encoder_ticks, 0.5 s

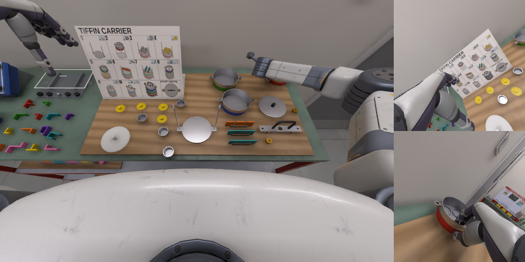R joints 81 41 -105 77 29 -83 115, 688 -401 50, 23 -28 -93, 45 -82 36, 11, tips 15 34 125, 24 60 126, 6 61 125, -10 40 66, -21 39 60. L joints 89 80 -51 125 85 -94 43, 433 341 346, 0 0 -100, -100 -1 0, 96, tips 15 12 123, 21 -106 124, 4 -106 125, -13 -107 122, -28 -104 102. Torso joints 712. Base. Head 0 63. Camera 113 0 554, 45 0 -89, 0 -100 0
2964,2512,857,2921,2379,1108,3357,11,15,34,125,24,60,126,6,61,125,-10,40,66,-21,39,60,3058,2962,1463,3473,3019,977,2537,96,15,12,123,21,-106,124,4,-106,125,-13,-107,122,-28,-104,102,712,0,0,2048,2049,2766

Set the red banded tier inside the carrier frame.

2950,2503,854,2905,2372,1119,3368,0,16,50,120,23,49,123,6,52,122,-10,40,65,-22,39,60,3057,2963,1463,3474,3019,978,2538,96,15,12,123,21,-106,124,4,-106,125,-13,-107,122,-28,-104,102,713,0,0,2048,2049,2765
